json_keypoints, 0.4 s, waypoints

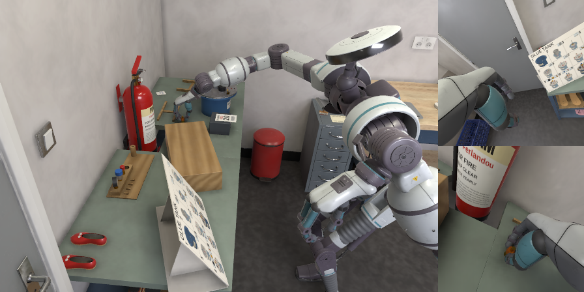R 771 -578 31, 0 0 -100, 95 -31 0, 11, tips 21 43 153, 34 76 155, 9 73 154. L 417 593 383, 0 0 -100, -97 -26 0, 40, tips 21 -27 153, 30 -88 155, 6 -88 154. Base. Camera 721 1152 1006, -8 -83 -56, -100 7 3
{"right": {"points": [771.0, -578.5, 151.1, 756.1, -573.6, 31.1, 785.8, -583.2, 31.1], "thumb": [21.2, 42.9, 153.1], "index": [33.6, 75.8, 154.8], "middle": [8.6, 73.2, 154.4]}, "left": {"points": [416.8, 593.1, 502.7, 387.8, 585.6, 382.6, 446.1, 601.0, 382.7], "thumb": [21.1, -27.5, 153.2], "index": [29.7, -88.3, 154.5], "middle": [6.0, -88.1, 154.3]}, "base": [0.0, 0.0, 0.000]}

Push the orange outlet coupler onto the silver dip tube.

{"right": {"points": [769.5, -582.7, 186.7, 758.4, -579.9, 66.9, 777.4, -586.1, 66.6], "thumb": [22.2, 55.2, 149.7], "index": [32.5, 69.5, 153.1], "middle": [8.3, 68.5, 152.7]}, "left": {"points": [417.7, 593.2, 503.4, 387.9, 585.2, 383.5, 446.4, 601.0, 383.3], "thumb": [21.1, -26.0, 153.2], "index": [29.7, -88.4, 154.6]}, "base": [0.1, -0.1, 0.000]}
